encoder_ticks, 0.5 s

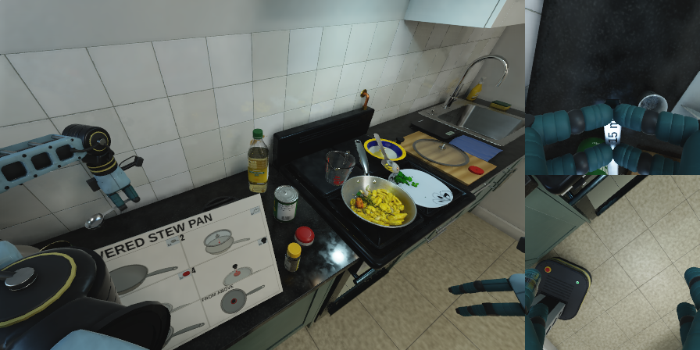R joints 58 58 -56 105 73 -90 106, 499 -258 194, 16 8 -98, 43 -90 0, 112, tips 18 -71 128, 19 71 128, -19 71 129, -19 -71 128. L joints 78 114 -90 97 -86 79 -116, 260 615 178, 0 -1 -100, -13 -99 1, 0, tips 19 8 107, 19 -7 107, -19 -7 107, -19 8 107. Torso joints 859. Base. Head 33 41. Camera 123 47 662, 63 41 -66, 54 -84 0
2708,2706,1408,3248,2878,1026,3255,112,18,-71,128,19,71,128,-19,71,129,-19,-71,128,2937,3349,1020,3147,1073,2944,733,0,19,8,107,19,-7,107,-19,-7,107,-19,8,107,859,0,0,2048,2424,2514

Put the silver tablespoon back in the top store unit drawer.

2711,2706,1409,3249,2880,1021,3255,112,19,-71,128,19,71,128,-19,71,129,-19,-71,128,2895,3195,800,2927,1163,2697,496,0,19,7,107,19,-6,106,-19,-6,106,-19,7,106,856,0,0,2048,2423,2513
